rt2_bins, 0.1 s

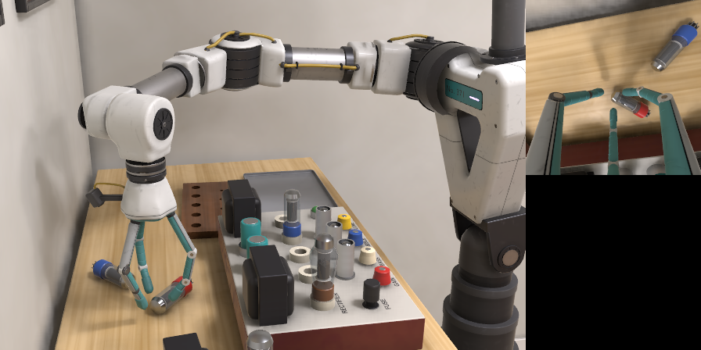R 637 34 40, 1 0 -100, -69 -72 0, 42, tips 0 -28 200, 23 14 200, -24 14 200. Base. Camera 679 944 570, -23 -91 -34, -97 24 -1

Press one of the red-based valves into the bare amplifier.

0 128 128 125 128 128 128 194 128 128 128 128 128 128 128 128 128 128 128 128
